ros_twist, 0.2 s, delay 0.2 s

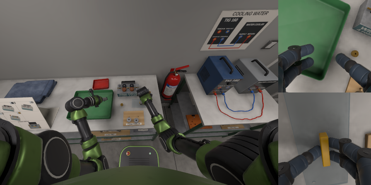R 543 -28 873, -13 -1 -99, -99 0 13, 6, tips 0 -11 144, 12 11 146, -12 11 146. L 464 291 1040, 44 8 -89, 33 -94 8, 33, tips 0 26 145, 12 -25 146, -12 -24 146. Base. Head 0 57. Camera 103 1 1724, 54 0 -84, 0 -100 0

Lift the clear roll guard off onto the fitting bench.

right_twist: {linear: {x: 0.000, y: 0.003, z: 0.025}, angular: {x: 0.00, y: 0.00, z: 0.00}}
right_gripper: {position: 0.011}
right_thumb: {thumb_x: 0.000, thumb_y: -0.029, thumb_z: 0.007}
right_index: {index_x: 0.000, index_y: 0.026, index_z: 0.006}
right_middle: {middle_x: 0.000, middle_y: 0.026, middle_z: 0.006}
left_twist: {linear: {x: 0.153, y: -0.123, z: -0.025}, angular: {x: 0.02, y: 0.33, z: -0.15}}
left_gripper: {position: 0.045}
left_thumb: {thumb_x: 0.000, thumb_y: 0.000, thumb_z: 0.000}
left_index: {index_x: 0.000, index_y: 0.000, index_z: 0.000}
left_middle: {middle_x: 0.000, middle_y: 0.000, middle_z: 0.000}
cmd_vel: {linear: {x: 0.000, y: 0.000}, angular: {z: 0.00}}
head: {pan: 0.00, tilt: 0.00}
